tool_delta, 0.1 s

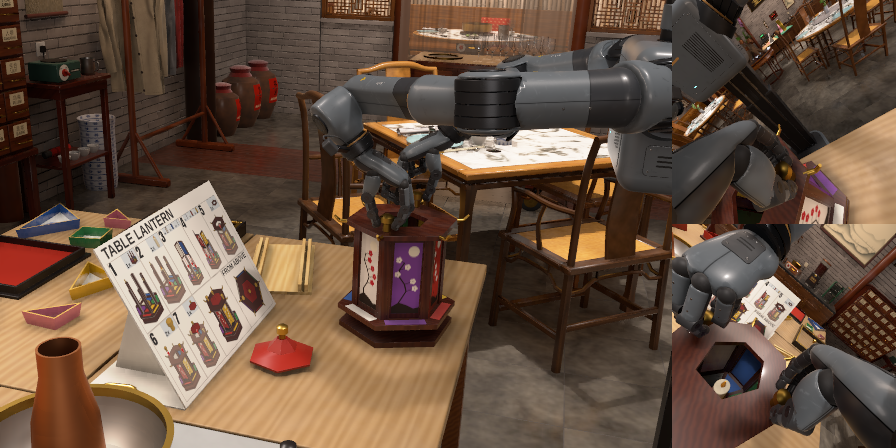R 179 451 1477, 0 100 0, -97 0 23, 21, tips 17 27 124, 25 65 125, 6 65 124, -14 43 56. L 108 459 1324, 1 100 0, -99 1 13, 17, tips 16 -29 123, 25 -64 125, 6 -62 125, -14 -43 57. Base. Camera 712, 1 33 94, 100 -3 0

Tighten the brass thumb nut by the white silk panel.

R500499500500500450503t500498500i500502500m500502500r500500500 L501498498500500449503t500502500i500498500m500498500r500500500 B500500500
